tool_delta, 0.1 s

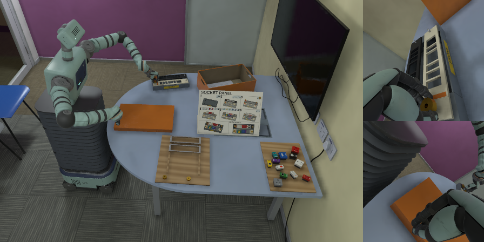R -387 1288 1346, 0 100 0, -9 0 100, 0, tips 13 35 104, 20 41 105, 5 41 105. L -189 1352 1905, 0 100 0, -77 0 -63, 16, tips 12 -24 104, 20 -52 105, 4 -53 106. Base. Camera 1419, 1 68 73, 100 -2 0

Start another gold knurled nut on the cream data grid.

R500500500t500503499i499498499m501499499 L500500504500500515485t501481494i499509497m500509496 B500500500
